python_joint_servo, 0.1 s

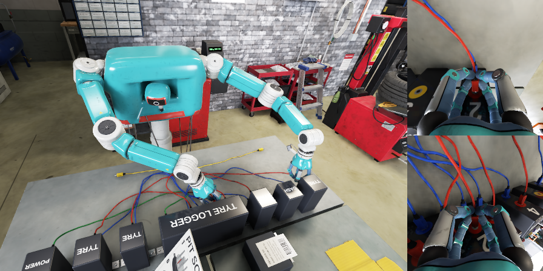R joints 70 4 -68 49 79 -52 9, 529 111 914, 13 49 -86, 71 55 43, 12, tips 0 -10 121, 9 0 120, 0 15 123, -15 0 123. L joints 47 59 -46 58 75 -76 -41, 535 516 914, 10 0 -100, -70 71 -7, 12, tips 0 10 121, 10 0 120, 0 -15 122, -16 0 122. Torso joints 544. Base. Camera 960 -128 1591, -74 30 -60, 34 94 6
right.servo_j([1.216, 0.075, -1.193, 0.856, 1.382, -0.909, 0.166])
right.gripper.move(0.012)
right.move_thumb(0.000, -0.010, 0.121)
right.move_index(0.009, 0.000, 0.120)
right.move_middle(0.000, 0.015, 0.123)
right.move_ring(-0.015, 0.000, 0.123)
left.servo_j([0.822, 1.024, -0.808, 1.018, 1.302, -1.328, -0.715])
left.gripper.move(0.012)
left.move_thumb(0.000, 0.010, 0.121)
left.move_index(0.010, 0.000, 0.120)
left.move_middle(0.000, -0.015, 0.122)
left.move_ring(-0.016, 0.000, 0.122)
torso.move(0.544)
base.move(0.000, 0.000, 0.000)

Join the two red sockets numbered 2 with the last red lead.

right.servo_j([1.220, 0.069, -1.189, 0.829, 1.378, -0.897, 0.151])
right.gripper.move(0.000)
right.move_thumb(0.000, 0.009, 0.108)
right.move_index(-0.016, 0.000, 0.100)
right.move_middle(0.000, -0.019, 0.097)
right.move_ring(0.019, 0.000, 0.097)
left.servo_j([0.793, 1.040, -0.789, 1.062, 1.287, -1.262, -0.695])
left.gripper.move(0.000)
left.move_thumb(0.000, -0.011, 0.105)
left.move_index(-0.020, 0.000, 0.095)
left.move_middle(0.000, 0.021, 0.094)
left.move_ring(0.020, 0.000, 0.093)
